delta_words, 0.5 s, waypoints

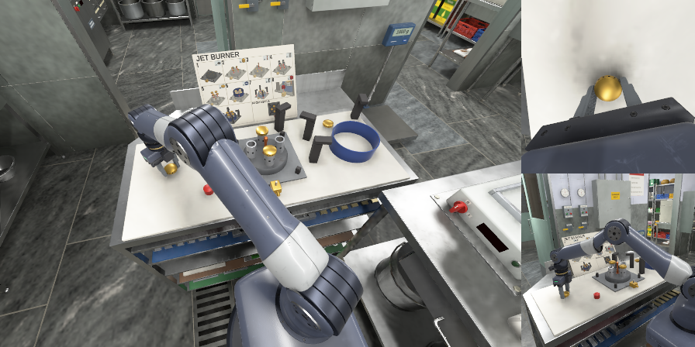R -332 619 505, 0 100 0, 64 0 77, 45. Base. Head -14 52. Camera 647, 0 79 61, 100 0 0

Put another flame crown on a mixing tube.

R right 28 up 68 away 5 close 10
